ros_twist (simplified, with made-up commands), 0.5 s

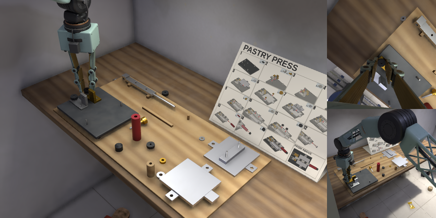R 1004 177 72, 0 0 -100, 57 -82 0, 26. Base. Camera 382 -864 844, 56 57 -60, 71 -70 0

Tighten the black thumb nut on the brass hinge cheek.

twist: {linear: {x: 0.000, y: 0.000, z: 0.000}, angular: {x: 0.00, y: 0.00, z: -0.75}}
gripper: {position: 0.041}
cmd_vel: {linear: {x: 0.000, y: 0.000}, angular: {z: 0.000}}
